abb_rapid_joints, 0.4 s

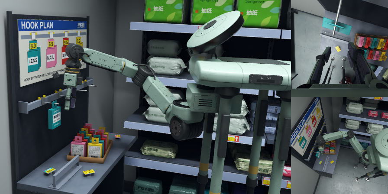R joints 57 117 -76 81 -64 100 29, 759 -81 328, 9 8 -99, 3 -100 -7, 47. Torso joints 594. Base. Camera 394 1345 720, 1 -97 -23, -100 -2 5
MoveAbsJ [56.9,116.9,-75.9,80.6,-63.5,100.1,29.3], vmax, fine, tool0;
g_MoveTo 46.8;
Set_torso [594.2];
Set_base [0.0,0.0,0.0];

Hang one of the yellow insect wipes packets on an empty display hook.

MoveAbsJ [77.2,98.0,-65.7,101.1,-65.5,94.2,-7.7], vmax, fine, tool0;
Set_base [0.0,-0.1,0.0];
